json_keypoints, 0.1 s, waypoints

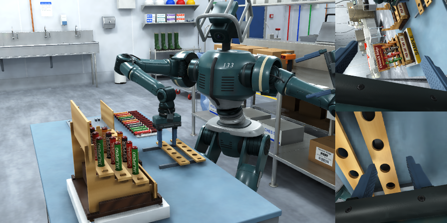R 390 -76 50, 0 0 -100, 86 -51 0, 52. L 345 445 366, 28 -90 -34, 14 39 -91, 110. Base. Camera 1508 763 567, -77 -58 -26, -59 80 -2
{"right": {"points": [390.2, -75.5, 170.3, 359.3, -57.1, 50.3, 421.0, -94.1, 50.3]}, "left": {"points": [312.2, 553.0, 407.3, 354.7, 470.5, 307.2, 336.1, 419.9, 425.4]}, "base": [0.0, 0.0, 0.000]}

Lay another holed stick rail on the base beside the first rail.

{"right": {"points": [378.4, -61.4, 155.4, 347.3, -42.6, 35.5, 409.0, -79.7, 35.3]}, "left": {"points": [311.5, 552.0, 407.5, 354.4, 470.0, 307.2, 335.4, 418.8, 425.1]}, "base": [-0.4, 0.0, -0.001]}
